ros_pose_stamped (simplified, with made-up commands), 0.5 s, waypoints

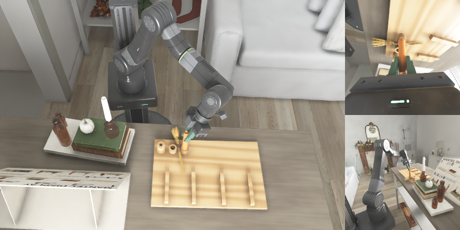R 563 206 123, 9 -43 -90, 98 22 0, 18. Base. Camera 1216 51 1204, -57 9 -81, 12 99 2
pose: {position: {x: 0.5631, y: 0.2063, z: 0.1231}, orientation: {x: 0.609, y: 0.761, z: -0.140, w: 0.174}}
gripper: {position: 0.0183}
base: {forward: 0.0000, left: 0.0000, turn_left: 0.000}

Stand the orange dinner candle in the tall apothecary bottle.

pose: {position: {x: 0.5605, y: 0.1998, z: 0.1727}, orientation: {x: 0.608, y: 0.762, z: -0.139, w: 0.174}}
gripper: {position: 0.0095}
